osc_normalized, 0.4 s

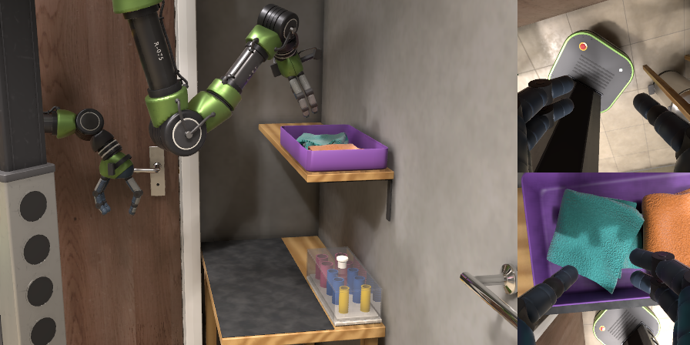R 520 -357 1234, 27 -27 -92, -70 -72 0, 48, tips 0 -33 145, 12 32 147, -12 32 146. L 258 60 954, 0 0 -100, 45 -89 0, 56, tips 0 37 145, 12 -36 147, -12 -36 146. Base. Camera -873 -1267 1480, 77 59 -24, 61 -80 0

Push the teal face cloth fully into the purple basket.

[-0.032, 0.039, -0.163, 0.010, 0.013, 0.320, 0.14, 0.000, -0.013, 0.000, 0.000, 0.009, 0.000, 0.000, 0.008, 0.000, 0.000, 0.000, 0.000, 0.000, 0.000, 0.000, 0.12, 0.000, 0.000, 0.000, 0.000, 0.000, 0.000, 0.000, 0.000, 0.000, 0.000, 0.000, 0.000]
